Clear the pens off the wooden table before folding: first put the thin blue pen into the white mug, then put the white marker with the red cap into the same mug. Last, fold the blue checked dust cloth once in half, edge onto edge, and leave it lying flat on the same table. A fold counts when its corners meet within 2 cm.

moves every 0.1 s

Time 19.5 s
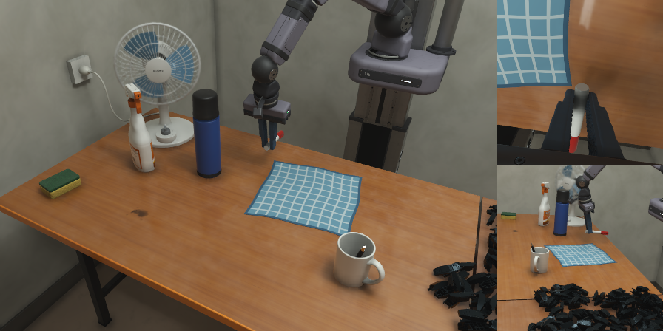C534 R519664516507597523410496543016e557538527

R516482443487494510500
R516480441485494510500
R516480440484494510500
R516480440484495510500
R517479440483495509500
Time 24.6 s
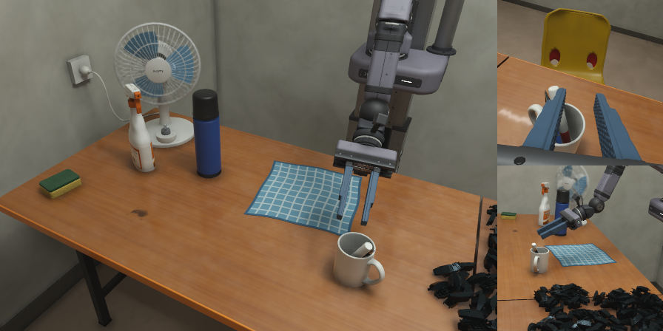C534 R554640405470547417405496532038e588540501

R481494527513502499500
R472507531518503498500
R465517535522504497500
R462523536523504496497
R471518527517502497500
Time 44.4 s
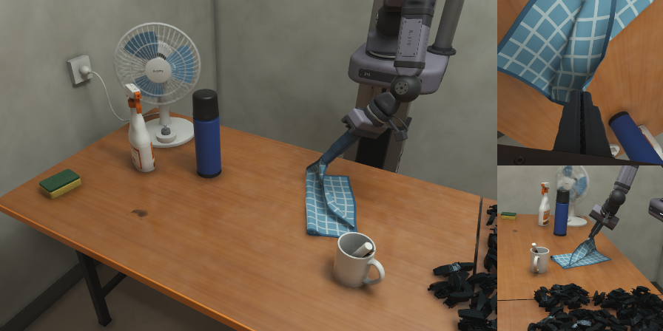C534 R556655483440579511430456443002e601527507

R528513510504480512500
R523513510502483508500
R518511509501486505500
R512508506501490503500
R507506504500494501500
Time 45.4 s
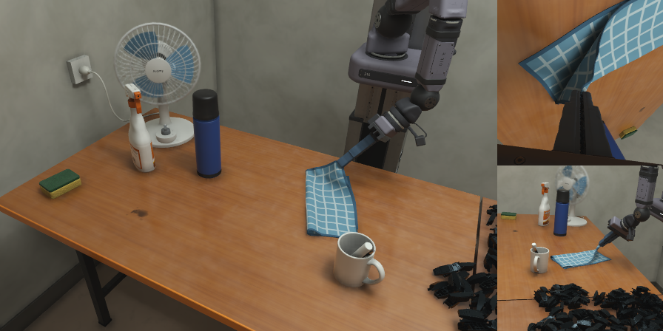C534 R567661488430571495455451425002e616534501

hold
R505506503
R511513507
R512516509
R510517510
R508517511
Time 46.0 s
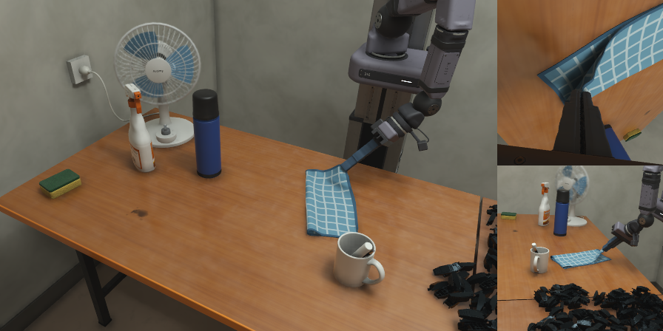C534 R572667492430571495456450425002e621540497

R508517510500500500526
R505511506
R502504502
hold
hold
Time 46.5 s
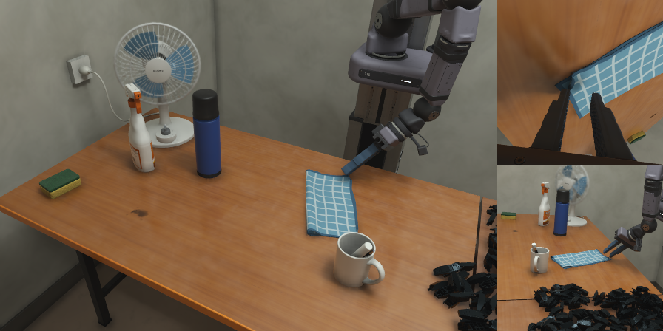C534 R574672495430571495456450425028e624545495

R502496500
R505492501
R509487501499502500500
R511482500497505499500
R511481498493510497500
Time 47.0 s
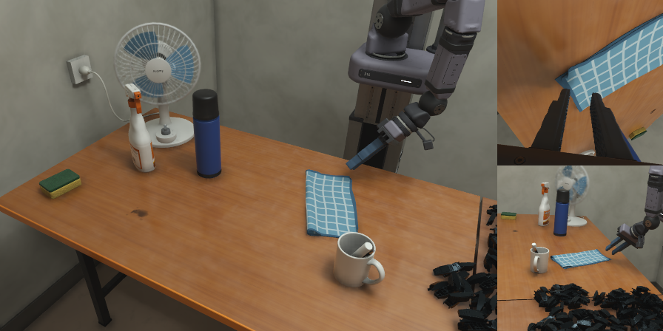C534 R577666495430571496453449428028e627539499

R509482497489516495503
R505485495486522493500
R501489494484526492500
R500491493483527492500
R500492492483527492504
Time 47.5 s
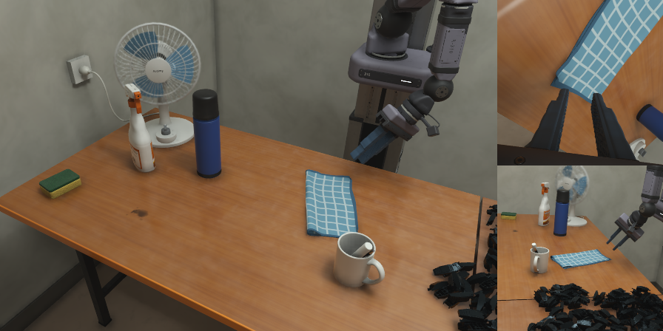C534 R580659492440580503424443469031e620527507

R500491492483527493500
R500491492484527493500
R501492492484527492500
R500491492484527492504
R500491491485526493500
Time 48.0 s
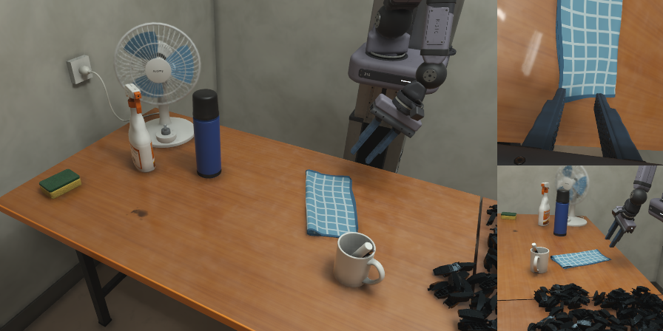C534 R580654488454589504416455530039e612520514

R500491491486526493500
R500491491486526493500
R500491491486526493504
R500491491486525493500
R500490490486525493500
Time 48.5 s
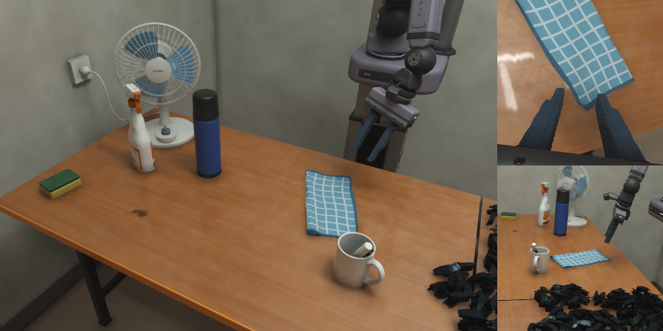C534 R580649483467595499439480576043e607515521

R500491491488523493500
R500493493490519494500
R500495494493514496500
R500496496496509497503
R500498498498504499500
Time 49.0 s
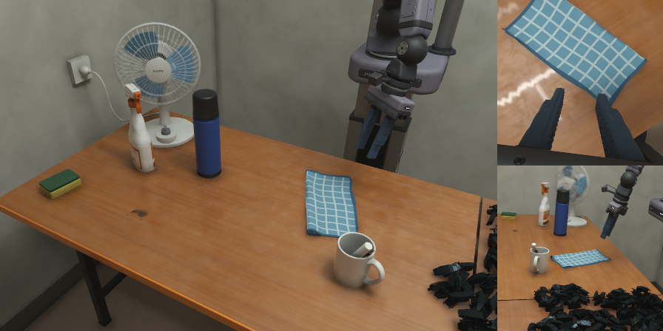C534 R580646479475597492466499594046e604512526

R500499500499501500500
R500500500
hold
hold
hold
R499502502500503499497
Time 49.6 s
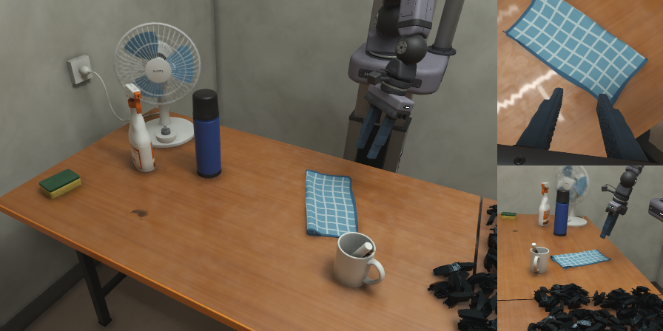C534 R580645479475597491467500594046e604512526

R499505503500507498492
R497509504499513496500
R496512506498519495484
R495515508498524493500
R494517509499527492477
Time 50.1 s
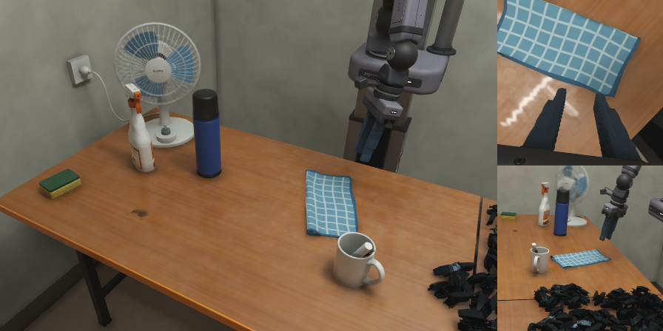C534 R579651482482598496496503600030e601515522

R494518509499529493500
R494518509499530494492
R494517509498530494500
R494517509499530494494
R494518509499530494500
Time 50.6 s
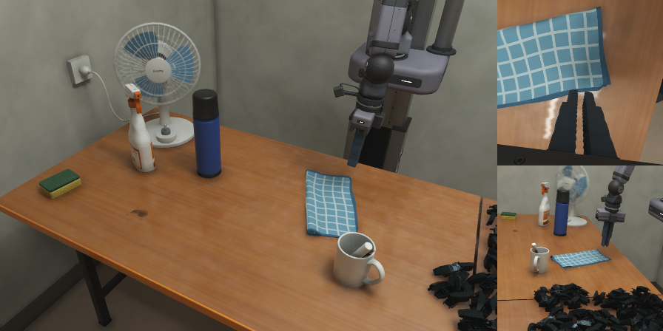C534 R575661487493600501551502586008e592520517

R494518508499529495500
R495518508500526496500
R496518507500523496492
R497519506500518497500
R499519505500512498500
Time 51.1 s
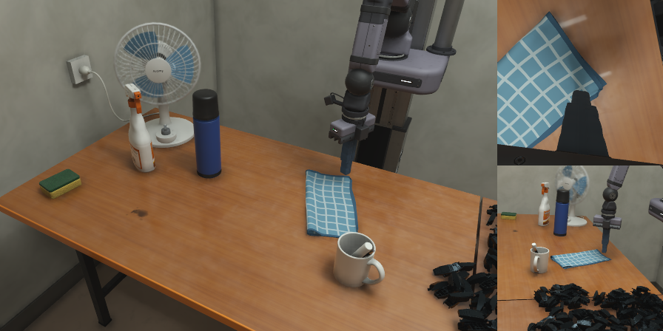C534 R573671491502600502585497553000e584528513

R502517503
R505514503500501500500
R508510504
R509506505
R510503506
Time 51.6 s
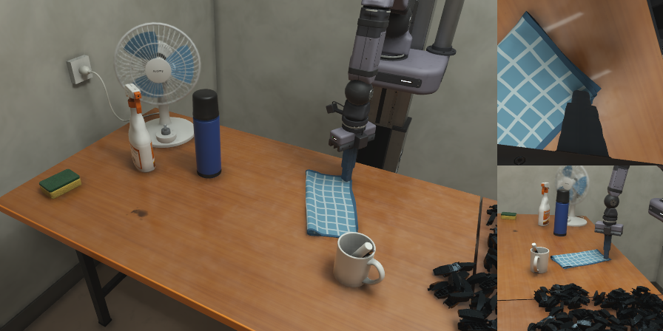C534 R576678493503600502587496549000e582532509

R509501505
R508500504
R507500503
R505500503
R504500502
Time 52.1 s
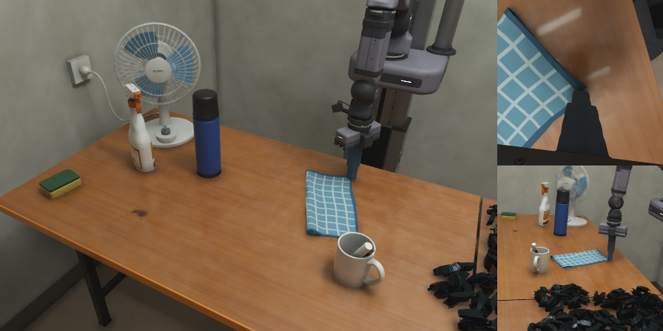C534 R580678495503600502587496549000e584532508

hold
hold
hold
R500502500
R500504500
R500505500
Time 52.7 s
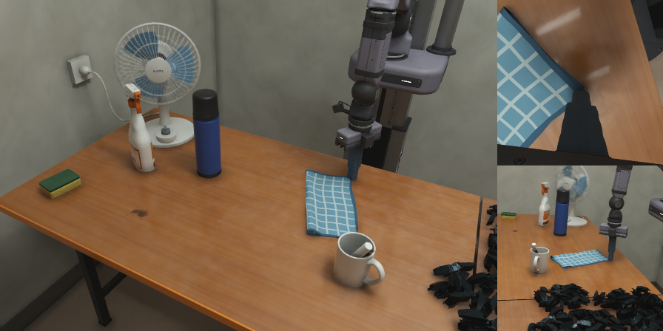C534 R580679496503600502587496549000e584533508

R499505500
R500500500
hold
hold
hold
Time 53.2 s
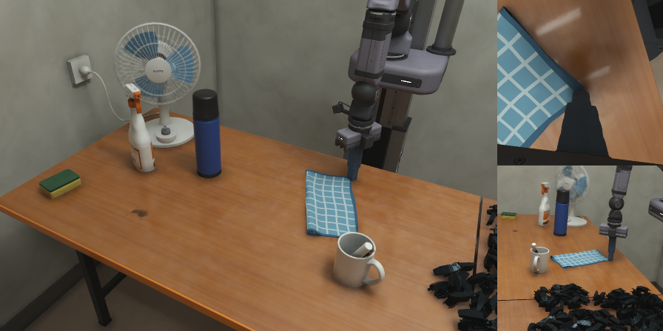C534 R580679496503600502587496549000e584533508

hold
hold
R500491500
R500479500
R500467500
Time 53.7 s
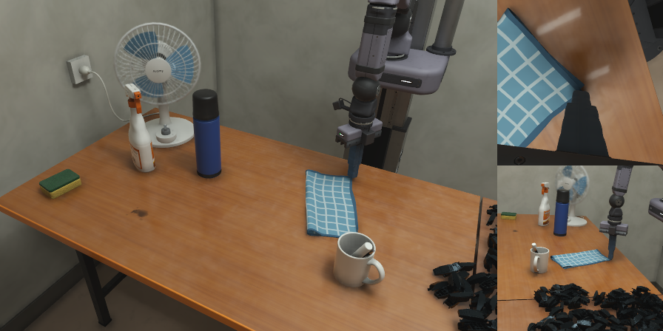C534 R580675496503600502587496549000e586529510

R500462501
R500475501
hold
R500500499
hold
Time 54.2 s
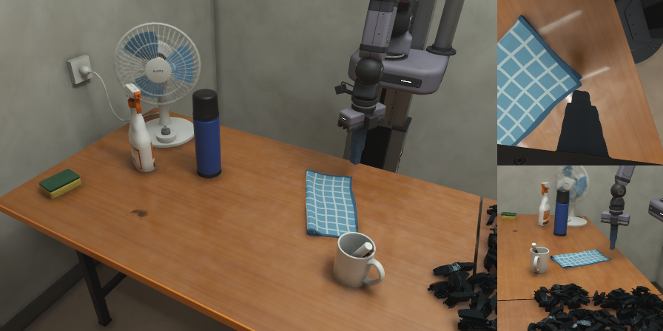C534 R580664496503600502587496549000e589521518

R500499499500500500510
R503495496499498500509
R506489492499494501530
R512481487500489501500
R516473481499486501539
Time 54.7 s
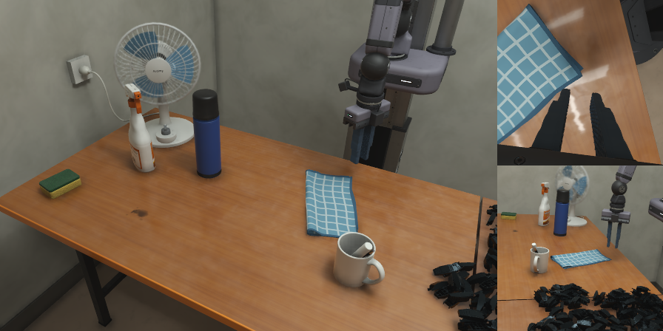C534 R583659492502600501582497557030e593518520

R517470478499484501500
R517472480499485501508
R513478484499488501500
R508486490499493501500
R504493495500497500500
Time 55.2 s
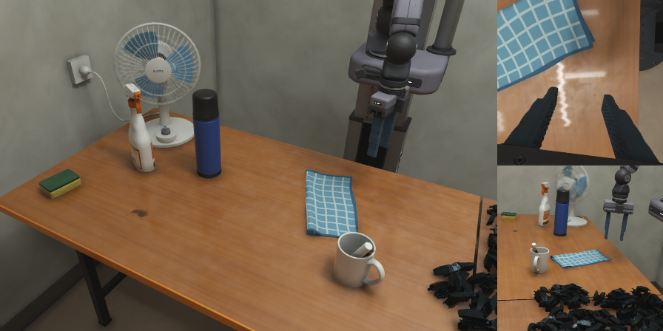C534 R591646483499600499566501575060e602512526

hold
hold
hold
hold
hold
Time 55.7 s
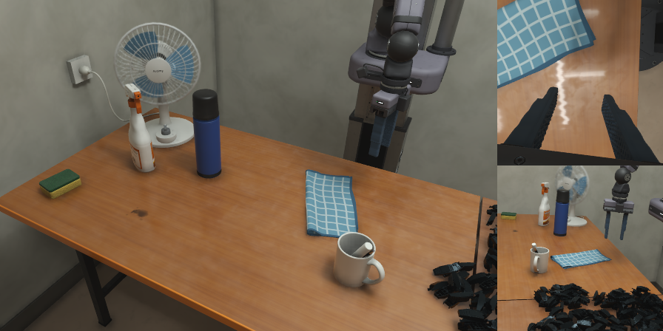C534 R591645483500600500566500575060e602512526

hold
hold
hold
hold
hold
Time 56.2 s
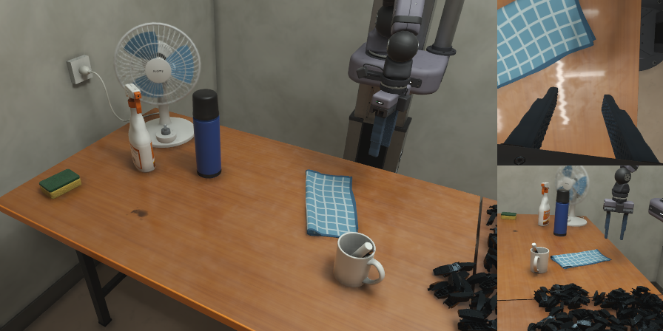C534 R591646483500600500566500575060e602512526

done
